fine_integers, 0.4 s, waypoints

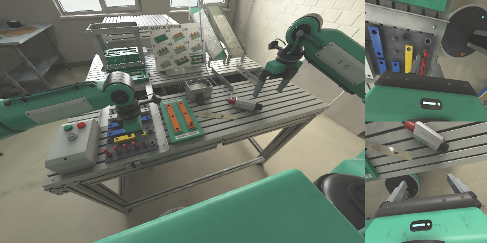R 449 -491 181, 0 -1 -100, 0 -100 1, 110. L 455 44 83, -1 -1 -100, -100 -1 1, 28. Camera 130 -26 481, 65 -20 -74, -30 -95 0
44905,-49113,18116,31360,0,33,11000,45515,4372,8311,22236,-22008,-63,2836

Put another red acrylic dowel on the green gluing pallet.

44914,-49105,18119,31361,8,37,11000,45594,4429,5012,22414,-21994,-36,2836
